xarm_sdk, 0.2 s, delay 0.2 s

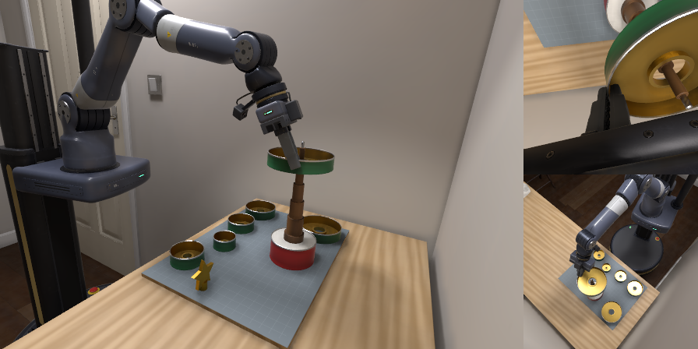R 726 -162 1051, 43 -3 -90, 5 100 -1, 3. Camera 780 -694 1177, -21 94 -28, 97 24 6
arm.set_servo_cartesian([726.1, -161.7, 1051.1, -179.5, 25.4, 177.1])
arm.set_gripper_position(24)

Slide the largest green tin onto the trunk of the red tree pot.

arm.set_servo_cartesian([726.5, -161.6, 966.6, -179.6, 25.5, 177.0])
arm.set_gripper_position(1)
